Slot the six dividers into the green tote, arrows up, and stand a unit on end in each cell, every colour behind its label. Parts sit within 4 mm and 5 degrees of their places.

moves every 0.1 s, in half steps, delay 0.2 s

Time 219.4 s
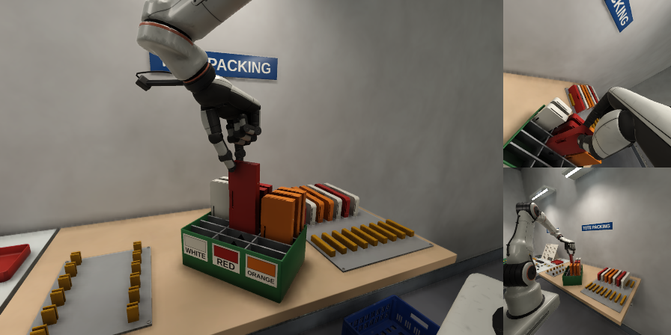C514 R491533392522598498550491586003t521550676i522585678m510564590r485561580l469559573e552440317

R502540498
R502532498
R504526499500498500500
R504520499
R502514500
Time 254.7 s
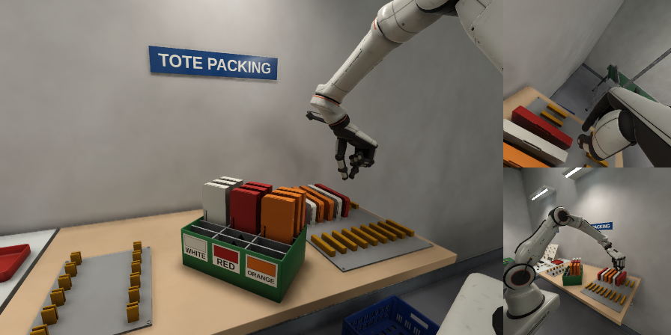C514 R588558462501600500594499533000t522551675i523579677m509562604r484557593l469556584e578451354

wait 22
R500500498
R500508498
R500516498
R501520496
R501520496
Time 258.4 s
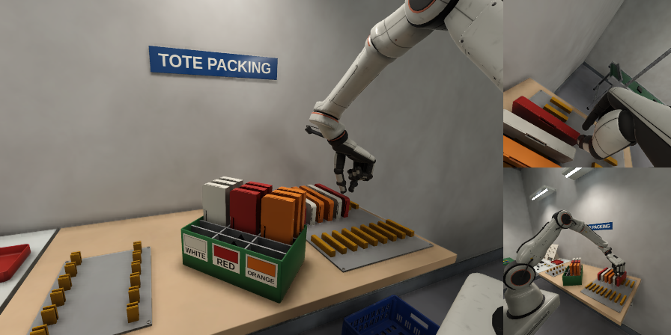C514 R588570462501600500594499533002t522549677i522583678m509562605r484557594l469556584e577455358

hold
R502512498t500498500i500502500
R502526498t500496500i499505500
R502530498t500496500
R502524498
R503522496
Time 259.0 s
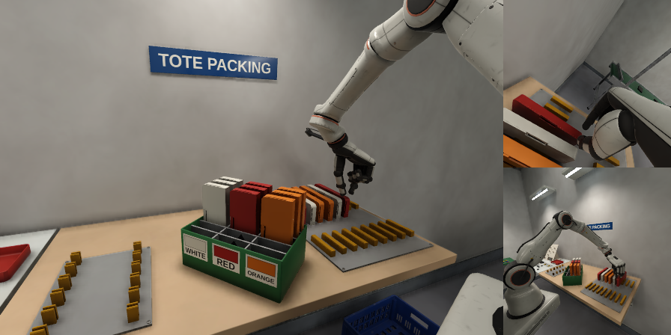C514 R588573462501600500594499533005t521547677i522585678m509562606r484557594l469556584e577457359

R501520496
R500518498
R500516498
hold
R500500498
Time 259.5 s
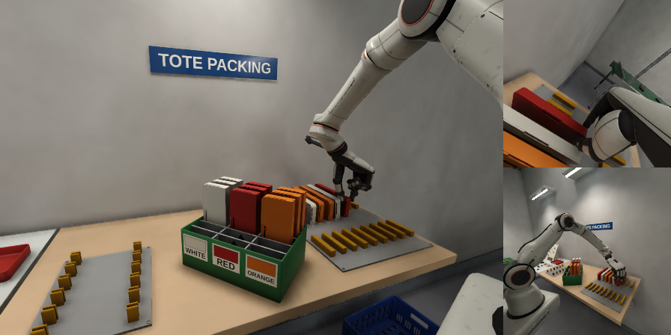C514 R588579462501600500594499533009t521544677i522588678m509562606r484557594l469556584e576459362

hold
Rt500506500i501494500r501500500
hold
Rt500506500i501494500
Rt500504498i500496498m500500499r500500499
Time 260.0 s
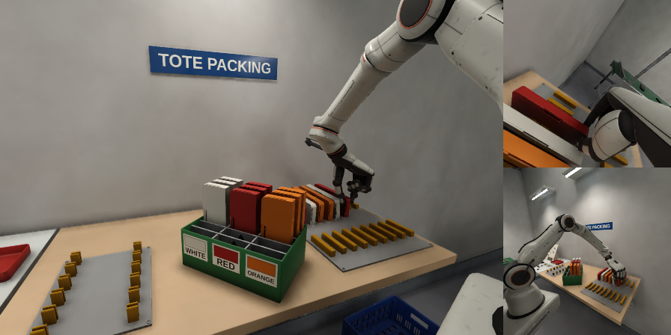C514 R588581462501600500594499533007t521546677i522587679m509562606r484557594l469556584e576460362

Rt501507497i501493497m500500495r500500496l501500496
hold
Rm500500495r500500496l501501496
Rm500500496r500501496l501501496
R500482500504500501500m500500496r501501496
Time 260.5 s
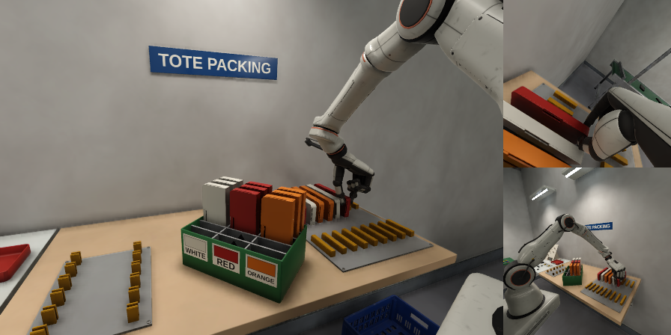C514 R589581462501600500594498533005t521547676i522585678m509562601r485557590l470556581e576460362

R500454500508500501500m500500496r501501496l501501497
R497428508510500504500m500500496r500501496l500501497
R493414519513500504500m500500496
R486412534515500505500
R480418549515500507500m500501498r500502498
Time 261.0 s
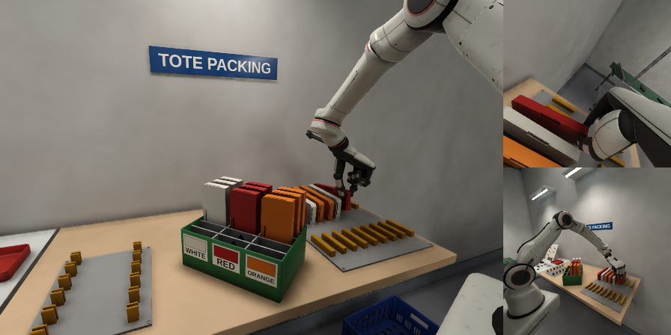C514 R588573463500600505594498533005t521547676i522584678m509563595r486558584l470558576e577455358

R475432565513500506500
R473448575513500504500
R471462574513500504500
R475472567513498504500
R482466550510498504500
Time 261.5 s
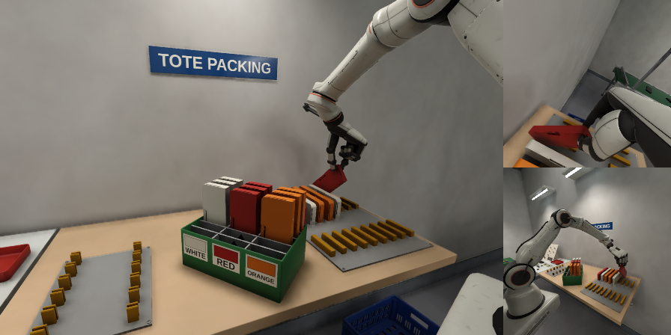C514 R582553479495598518594498533006t521547676i522584678m510564592r486560582l469558575e577455358

R489448529
R494434513504500501500
R497436506504500501500
R498456502
R500480500
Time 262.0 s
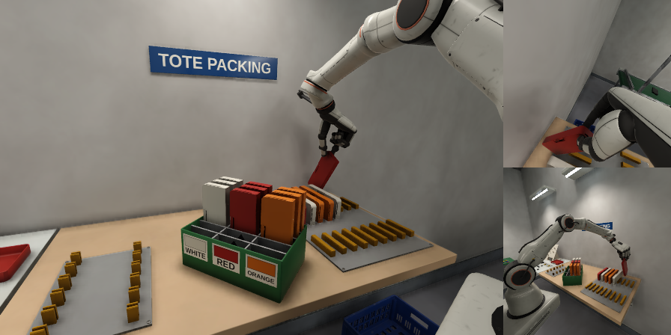C514 R577541492493597524594499533006t521547676i522584678m510564592r486560582l469558575e575460362

R500496498
hold
hold
R499468494t502513497i502488497m500499501r500500501
R494438489500498500500t503522493i503480493
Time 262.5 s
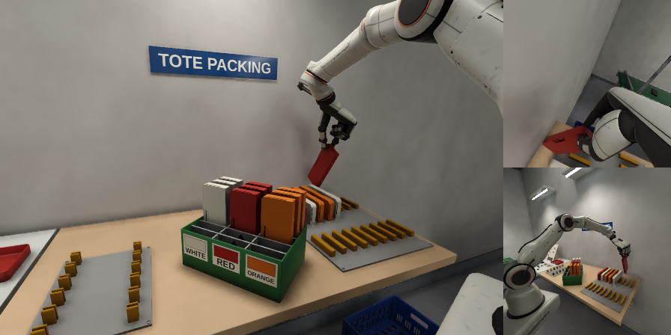C514 R577536493493597525594499533006t521547676i522584678m510564592r486560582l469558575e575459361

R481412479498496498500t503527491i504475490m500500499r499500499l501501499
R471408465496494497500m499501498r499501498l500501498
R460412451495492495500i504475490m499501497
R451420441495490495500r500501498
R442432434493488495500
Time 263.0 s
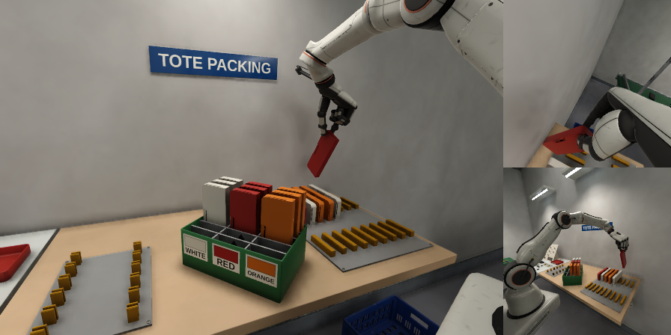C514 R573520489493597524593498536004t521548676i522584678m509563592r485560581l469559574e575454357

R439440429491486492500
R437448427491486492500
R436454424491486492500
R434460422491486492500
R432466420491486492500
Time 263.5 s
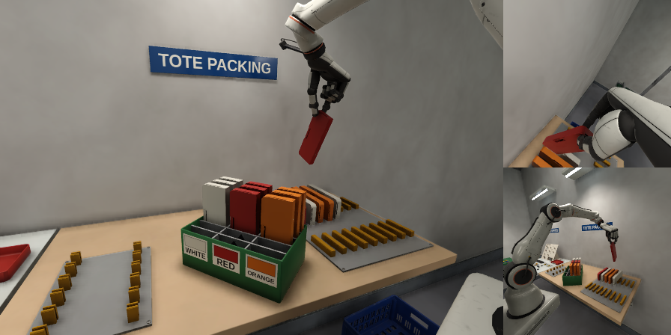C514 R560503473497598518589495545004t521548676i522584678m509564590r486561580l469559573e572445343

R432470420491486494500
R430472419489486494500
R430474419489484492500
R431478417489484492500
R431480417491486492500
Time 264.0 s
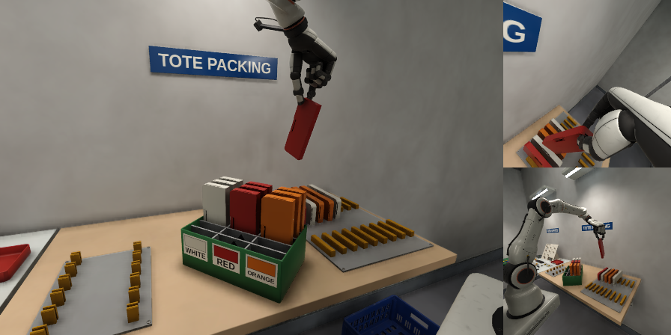C514 R540492449502599511581492558004t521548676i522584678m509564590r486561580l469559573e569439331

R430482419491486494500
R429484417489484494500
R431484417489484492500
R431488417489486492500
R429490417489486492500
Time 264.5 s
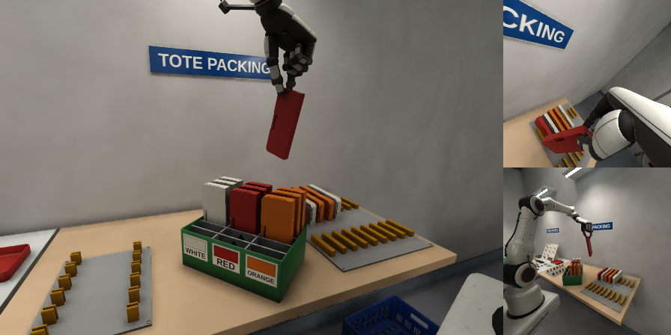C514 R521487427508600504571491570004t521548676i522584678m509564590r486561580l469559573e566436322

R430494419489484494500
R429498417489484494500
R431506417489484492500
R432514420491486492500
R441528429493488495500
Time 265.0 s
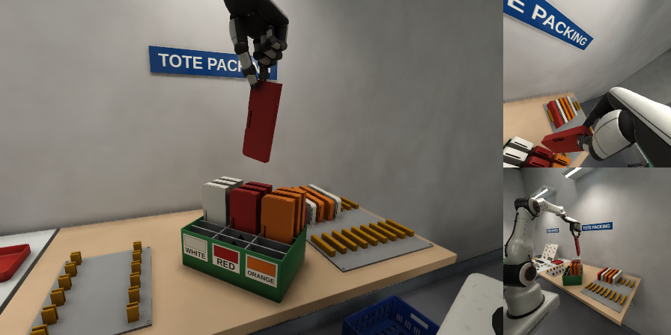C514 R504485406515599498561492579004t521548676i522584678m509564590r486561580l469559573e560437317

R453542443492490497500
R473548467494494497500
R490544486496496499500
R501526496
R504506499
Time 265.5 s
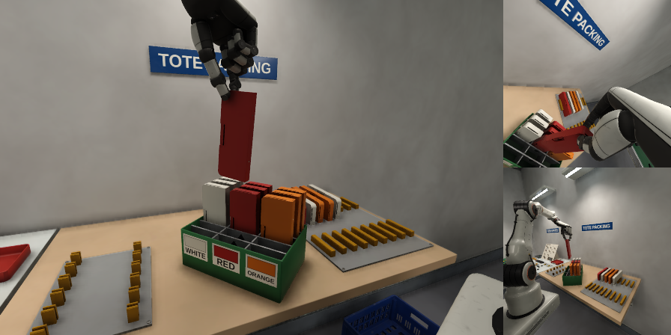C514 R487493387522597495550493586004t521548676i522584678m509564590r486561580l469559573e554439314

hold
hold
hold
hold
hold
R506498501
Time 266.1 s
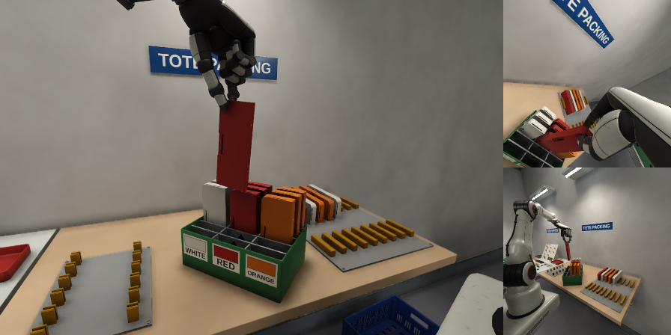C514 R487497387522597494550495587004t521548676i522584678m509564590r486561580l469559573e554438314

hold
hold
hold
R499512494499500494500
R495528491498502486500
R491538490499502484500
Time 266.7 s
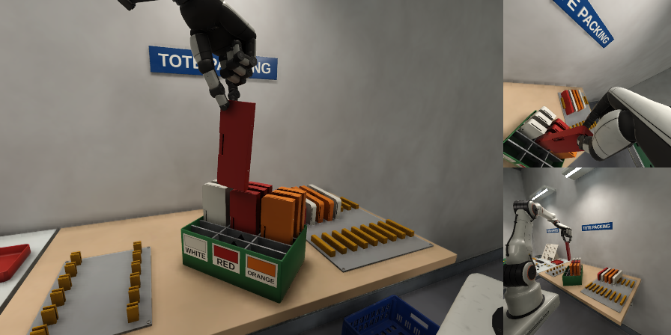C514 R487497387522597494550495587004t521548676i522584678m509564590r486561580l469559573e554438314

R493542491498500486500
R499554494500500490500
R503568496499500496500
R504574499
R504568501
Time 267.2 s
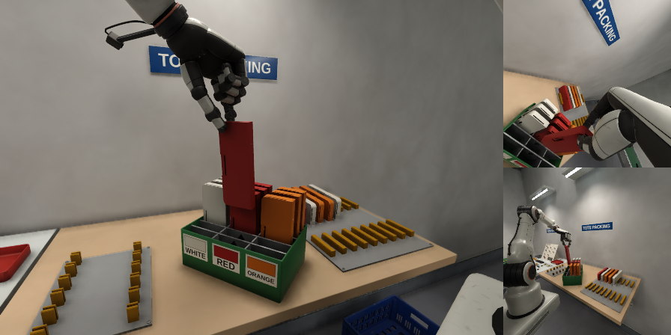C514 R486510385534594492549489586004t522548676i522584678m509564590r486561580l469559573e546443316

R502550500
R502534500
R504524499
R504520499
R502512500
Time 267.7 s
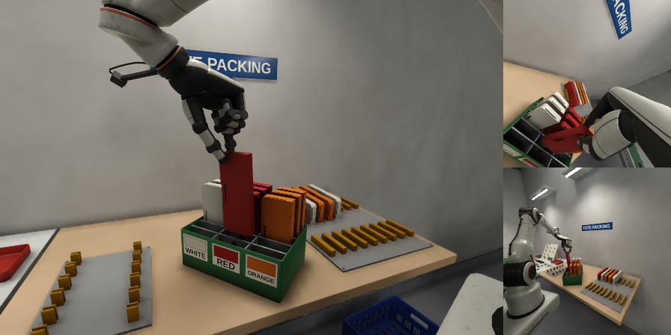C514 R486525385534594492549489586004t521548676i522584678m509564590r486561580l469559573e544445317

hold
R504500499
hold
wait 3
R504486499
R504472499
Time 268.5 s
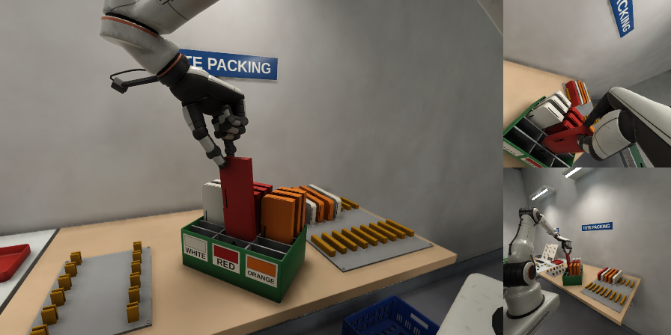C514 R486528385534594492549490586004t521548676i522584678m509564590r486561580l469559573e544445317

R504466501
R502470500
R502484500
hold
R504498499
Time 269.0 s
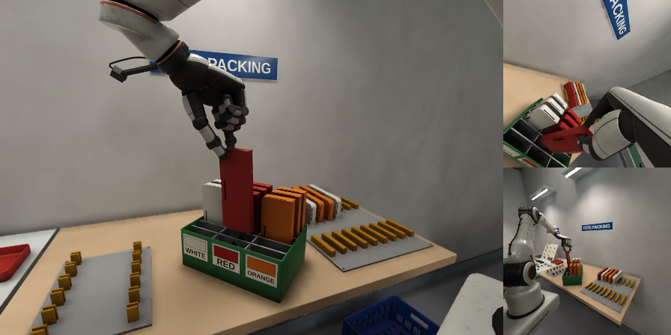C514 R486522385534594492550490586004t522548676i522584678m509564590r486561580l469559573e545444317

R504496499
hold
hold
R504504501502498502500
R504512499504498503500
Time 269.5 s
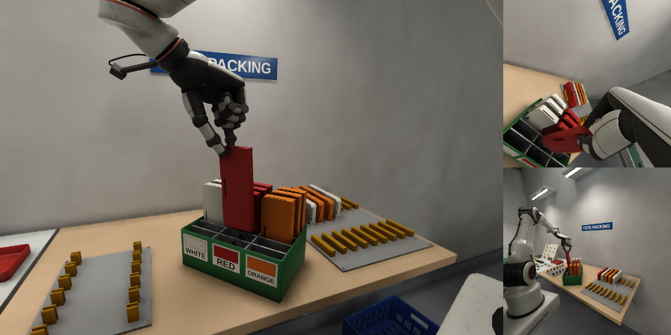C514 R486522384534594492549490586004t521548676i522584678m509564590r486561580l469559573e545444317

R505516497504498503500
R504518499501498504500
R504518499
R504516499
R502510500t504527491i504476491m500500499l501500499
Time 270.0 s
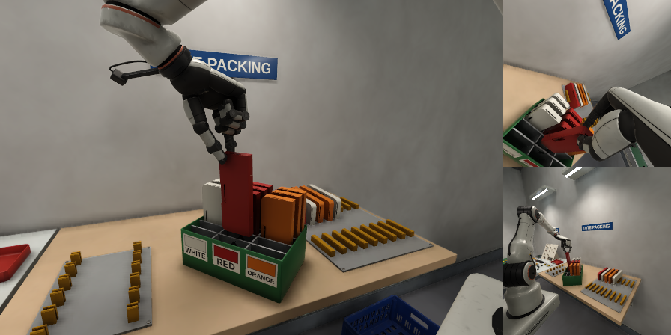C514 R486526384532595494548489587004t522548676i522584678m509564590r486561580l469559573e546443316

hold
hold
R504498499
hold
hold
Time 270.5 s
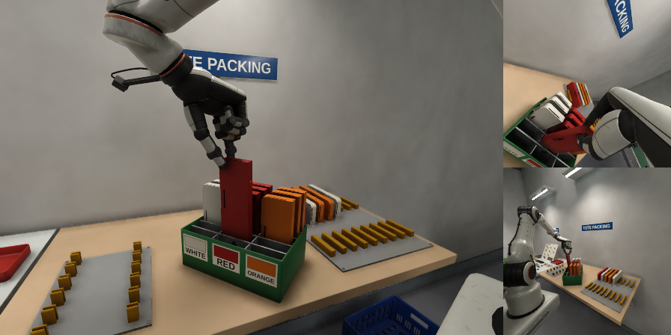C514 R486528384531595494548489587004t522548676i522584678m509564589r486561579l469559572e546443316

hold
R502516500
R502536498
R504550499
R504554499500498500500
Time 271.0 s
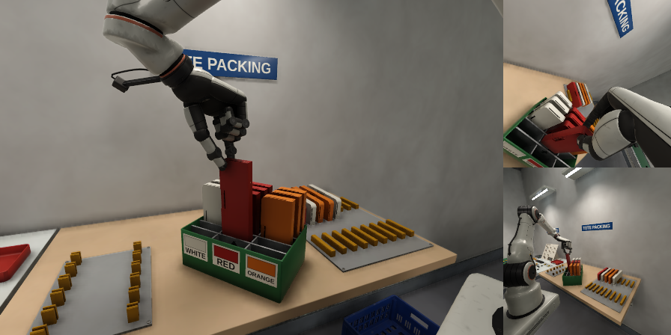C514 R486530384531595494548489587004t522548676i522584678m509564589r486561579l469559572e545444316

R504550499
R502540498
R504532499
R504528501
R502520500
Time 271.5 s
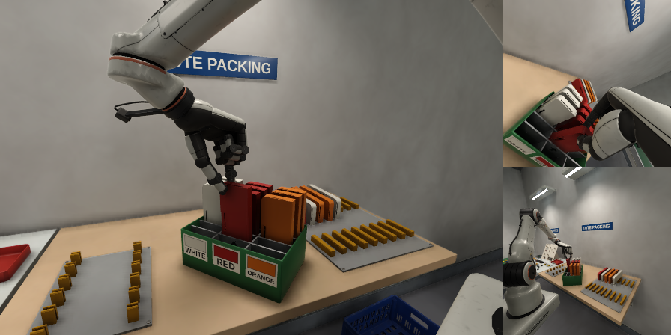C514 R486544384532595494548489587004t522548676i522584678m509564589r486561579l469559572e542446318

R502512500
R502508498
R504504499
hold
hold
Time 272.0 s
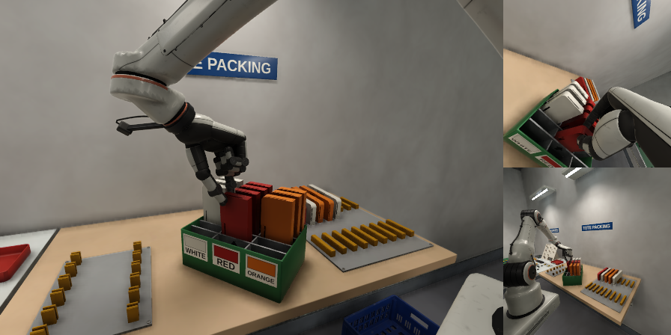C514 R486550384532595494548489587004t522548676i522584678m509564589r486561579l469559572e540447319

hold
R502496500t502520493i503481493
Rt501507498i501493498
R502496498t500499500i500501500
Rt500499500i500501500
R502498498
R502498498
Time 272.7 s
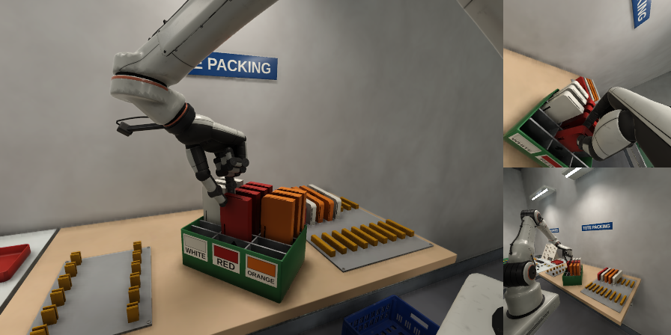C514 R486550384532595494548489587006t522547677i522585678m509564589r486561579l469559572e540447318

Rt500497500i499503500
R502498498t500496500
Ri499503500
Rt500499500m500500503r500497504l500499502
Rt500501500m500498510r501495505l501497507
Rm500499507r501498508l500498505
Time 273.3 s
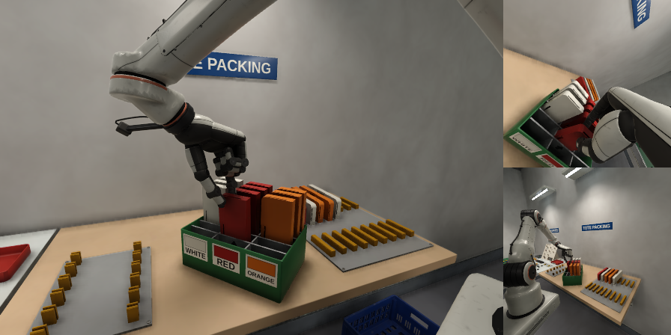C514 R486550384532595494548489587012t522543677i522589678m509564589r486561579l469559572e540447318

R502498498r500500506l501499503
R502492498m500500503r499501505l501500502
R502486500l501500502
R504484503m500500503r500500503l501499503
R507488505m500500503r500500503l501499503
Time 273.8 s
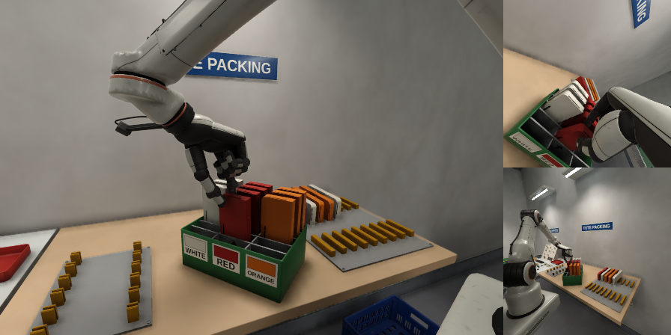C514 R486549384532595494548489587011t522543677i521590679m509562597r486557589l469556578e540447318

R507490505m500500503l500500502
R505486505i501499500m499500503r500500502l500500503
R505464505m499500503
R511440506t500503500i501495500m499500504
R524420514502504502500t500503499i501496499m499500502
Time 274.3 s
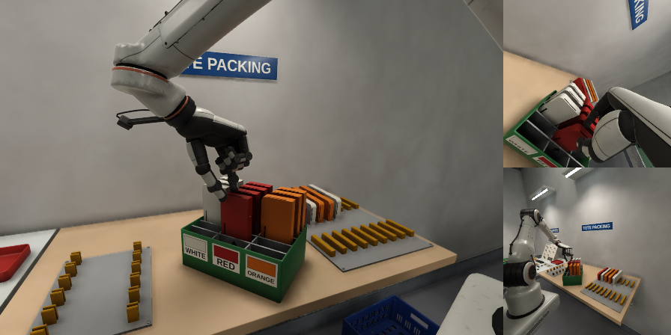C514 R487547385532595494548489587011t522543677i521590679m509562602r486557593l470556582e542446318

R536414526501508504500t501511497i502488496m500500498r500500497l500501498
R554424541501512504500t499500500i500499500m500501500r499500500l500500501
R570444552503514505500t500506499i500494499m500500499r500500499l501500499
R581464558505516505500t501512496i502487496m500500496r500500496l501501497
R587480561505516505500t500498501i499503501m500500501r500500501l500500501
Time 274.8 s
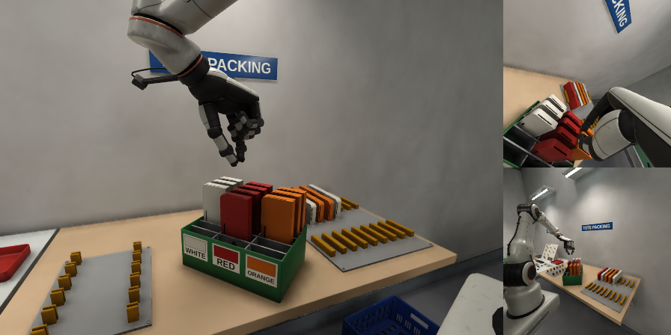C514 R494527391528596494553490584000t522551675i524581676m508562603r486557592l470556583e551441317

R586494565505516505500t500497501i499504501r500500502l500500502
R586504565505518505500t499493503i498509503r500500503
R587512563505518507500
R585518563505516505500
R585522563507516505500i499501500
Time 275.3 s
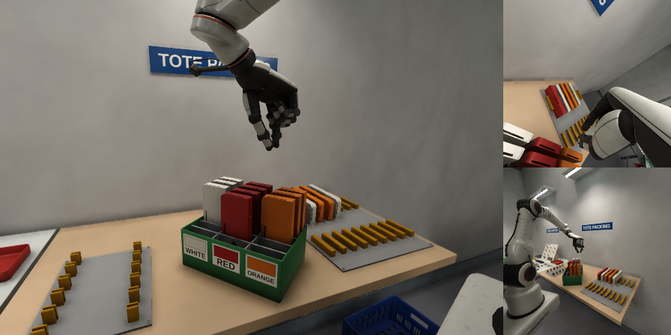C514 R516522408521597493566491575000t522551676i523581677m508562605r486557593l470556584e561437320

R585526561507518505500
R585528561507518505500
R583530563507516505500
R581534560505516505500
R579536560505516507500
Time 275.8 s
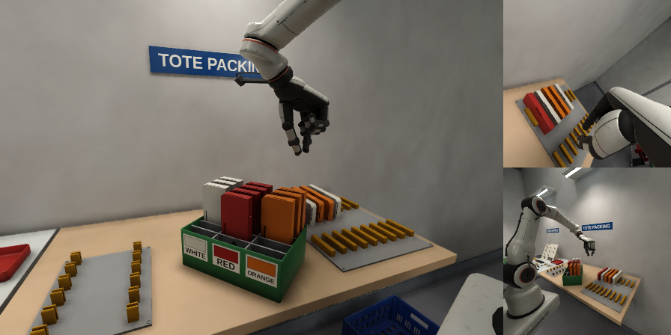C514 R538529426514599495578492562003t521548677i522584678m508562605r486557594l470556584e567437326

R578538558507516507500
R578544558507516505500
R576550555507514505500
R574556553505514505500
R569562550505514505500
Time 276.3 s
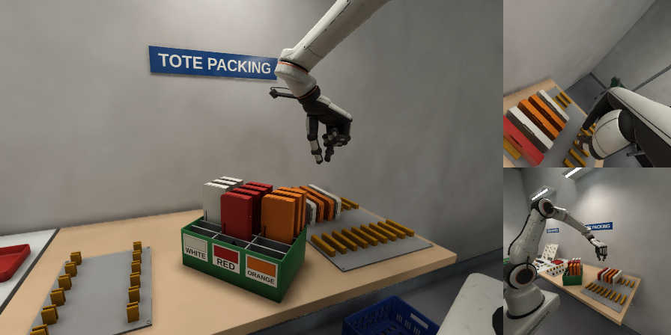C514 R560539443507600497587496550003t521548677i522584678m508562605r486557594l470556584e571441336

R561572547506512503500
R549582537506510503500
R538586527506508503500
R522574514
R508554503
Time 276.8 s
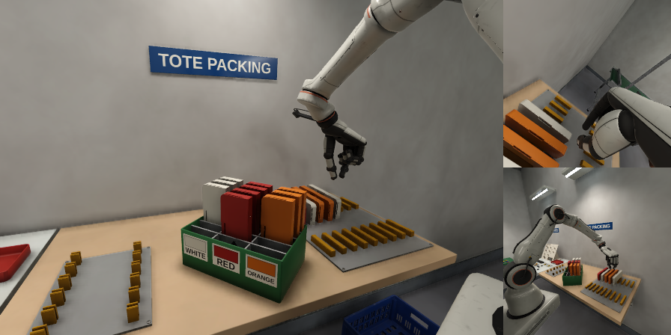C514 R577558456502600499592499539003t521548677i522584678m508562605r486557594l470556584e574449350

R500528498
hold
R498500498
R498500498500502500500
hold
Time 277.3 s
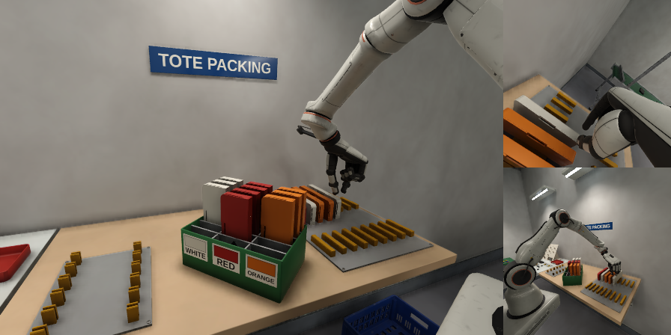C514 R580570458501600501593498537003t521548677i522584678m508562605r486557594l470556584e574453355

hold
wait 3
R498496498
hold
hold
hold
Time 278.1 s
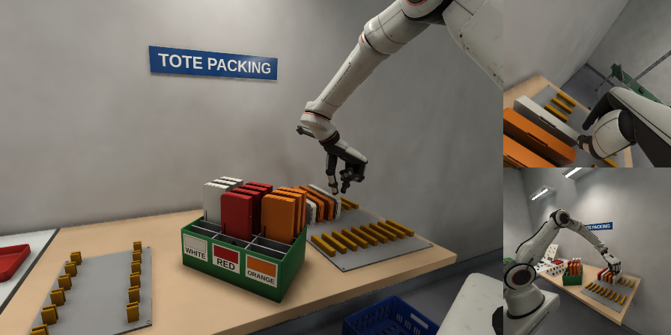C514 R579570458501600500593498536003t521548677i522584678m508562605r486557594l470556584e574454356

R500514498500502500500t500496500i499505500
R500528498502504500500
R500532498502504500500
R500526498i500502500
R500520498500502500500
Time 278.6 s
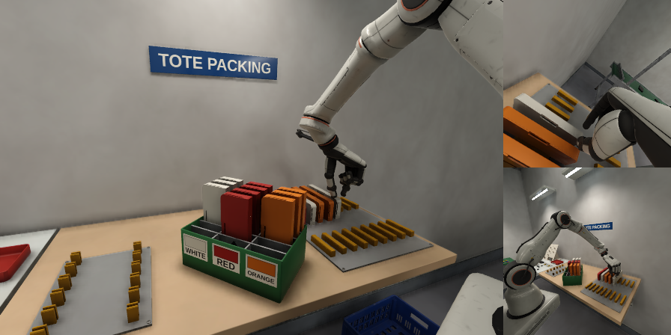C514 R579574458501600501594498534008t521545677i522587678m508562605r486557594l470556584e573455357

R501520496
R500520498
R500516498
hold
Ri500501500
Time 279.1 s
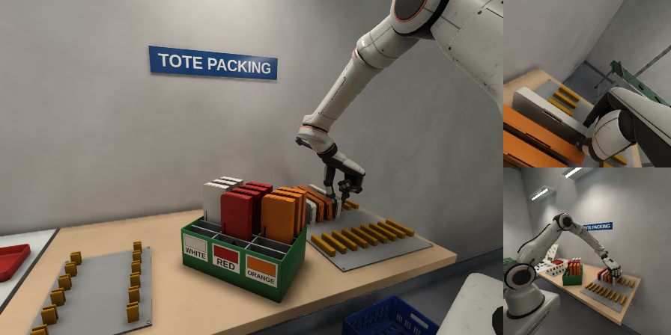C514 R579581458501600501594498533009t521544677i522588678m508562605r486557594l470556584e572458360

R500498498t500500499
Rt500506500i501497501
Rt500505500
Rt500504500i501495500
Rt500502499i500496498
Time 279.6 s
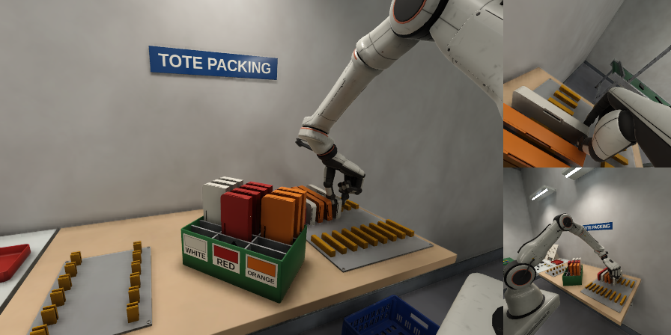C514 R579581458501600501594498533008t521546676i523587678m508562605r486557594l470556584e572459360

Rt500506498i500493497m500500496r500500496l500500497
Rl501500496
Rt501507498m501500495r500500496
Rm501500496r500500496l501501496
R500482500502500500500m500500496r500500496
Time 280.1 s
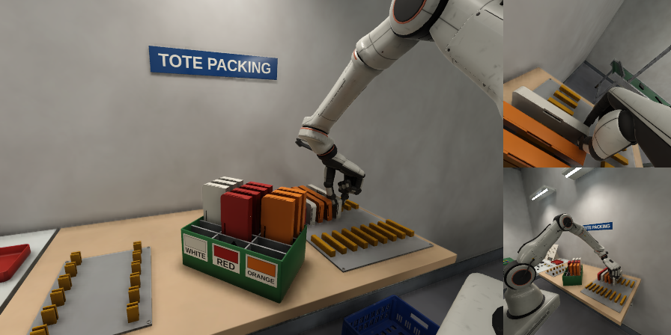C514 R579581458501600501594498533005t521547677i523585678m509562602r486557590l470556581e572459360

R500456500506500503500m500500496r500501496l500501497
R497428508512500504500m500500496r500501496l500501497
R493412519513500504500m500500496
R486410534515500505500m500500496r499502498l500501498
R482420550515500507500
